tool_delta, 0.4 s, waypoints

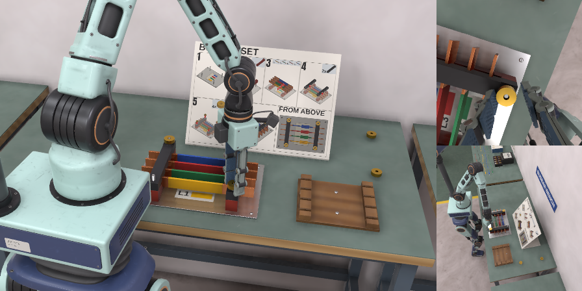R 65 771 1019, 1 100 -1, 40 -1 -91, 40. Base. Camera 860, 2 55 84, 100 -3 0

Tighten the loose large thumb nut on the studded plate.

R500499500500500428500 B500500500
